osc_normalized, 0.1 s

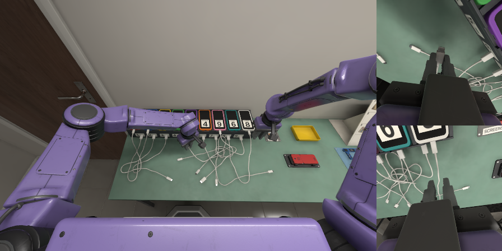R 472 -335 952, 0 0 -100, -2 -100 0, 18. L 458 2 871, 0 1 -100, 56 -83 -1, 15. Base. Head 0 55. Camera 122 0 1542, 57 0 -82, 0 -100 0

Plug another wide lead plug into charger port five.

[0.000, 0.000, 0.000, 0.000, 0.000, 0.000, 0.62, 0.041, -0.016, -0.016, 0.001, 0.007, -0.154, 0.99, 0.000, 0.000, 0.000, 0.000, 0.000]
